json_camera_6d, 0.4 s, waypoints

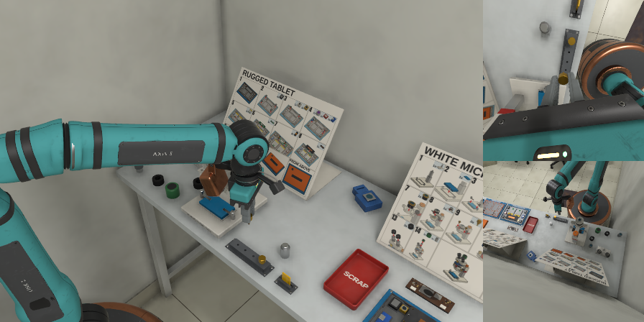R 18 136 1092, 3 79 62, -38 58 -72, 19. Base. Camera 934, -3 -78 -62
{"arm": {"position": [0.018, 0.136, 1.092], "rotation": [0.925, 0.209, -0.317, -0.378, 0.582, -0.720], "gripper": 0.019}, "base": [0.000, 0.000, 0.000]}

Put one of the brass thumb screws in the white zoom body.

{"arm": {"position": [-0.016, 0.042, 1.114], "rotation": [0.991, 0.054, -0.120, -0.127, 0.620, -0.774], "gripper": 0.016}, "base": [0.000, 0.000, 0.000]}
